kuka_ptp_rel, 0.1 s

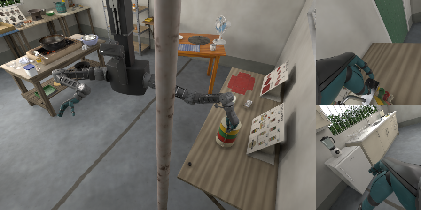R joints 98 69 -90 140 -141 103 -11, 504 -286 297, 81 17 -55, 13 -98 -12, 96, tips 15 -12 123, 21 106 124, 4 106 125, -13 107 122. L joints -12 64 65 75 47 -89 -7, 296 850 239, 0 0 -100, -75 -66 0, 6, tips 4 -31 125, 26 -60 126, 7 -44 70, -10 -41 63. Torso joints 254. Base. Camera 1248 593 1219, -72 -19 -66, -25 97 -1

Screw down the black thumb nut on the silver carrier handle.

L: GRIP(0.0)
L: SET_thumb({thumb_x -6.2, thumb_y 9.3, thumb_z 2.1})
L: SET_index({index_x 4.6, index_y -9.1, index_z 2.9})
